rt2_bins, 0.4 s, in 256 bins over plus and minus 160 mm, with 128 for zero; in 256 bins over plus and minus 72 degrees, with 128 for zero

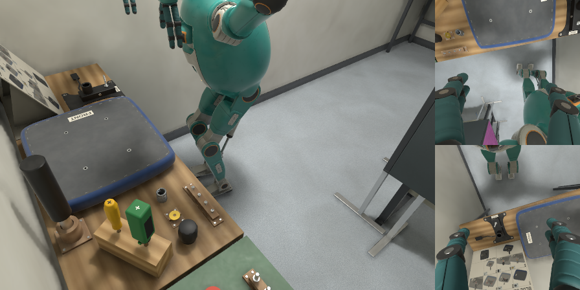R 371 33 1163, 0 0 -100, 0 100 0, 126, tips 0 -75 146, 12 74 147, -12 74 147. L 297 323 1159, 0 0 -100, 0 -100 0, 126, tips 0 75 145, 12 -74 147, -12 -74 147. Base. Camera 507 1187 1523, -30 -67 -68, -93 38 4

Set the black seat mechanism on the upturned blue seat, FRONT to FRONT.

0 128 128 128 128 128 128 0 128 128 128 128 128 128 128 128 128 128 128 128 128 128 128 0 128 128 128 128 128 128 128 128 128 137 141 129
